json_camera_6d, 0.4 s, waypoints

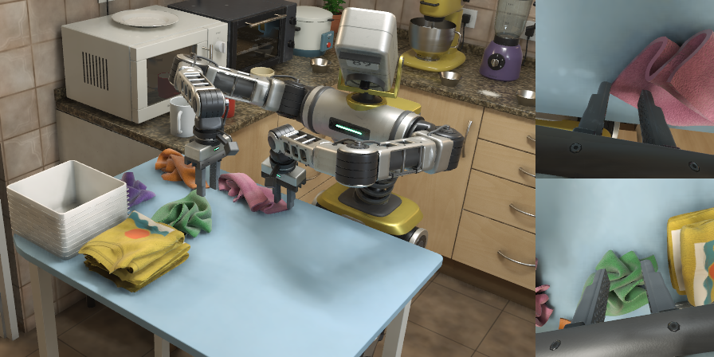R -140 20 1596, -6 88 46, -58 35 -73, 36. L 43 60 1822, 3 76 65, -80 -37 47, 32. Base. Camera 906, 6 -89 -46
{"right": {"position": [-0.140, 0.020, 1.596], "rotation": [0.810, 0.312, -0.497, -0.584, 0.346, -0.735], "gripper": 0.036}, "left": {"position": [0.043, 0.060, 1.822], "rotation": [-0.595, 0.536, -0.599, -0.803, -0.371, 0.466], "gripper": 0.032}, "base": [0.000, 0.000, 0.000]}

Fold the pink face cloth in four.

{"right": {"position": [-0.140, 0.020, 1.596], "rotation": [0.810, 0.315, -0.495, -0.583, 0.342, -0.737], "gripper": 0.036}, "left": {"position": [0.041, 0.062, 1.826], "rotation": [-0.594, 0.535, -0.601, -0.804, -0.367, 0.468], "gripper": 0.024}, "base": [0.000, 0.000, 0.000]}
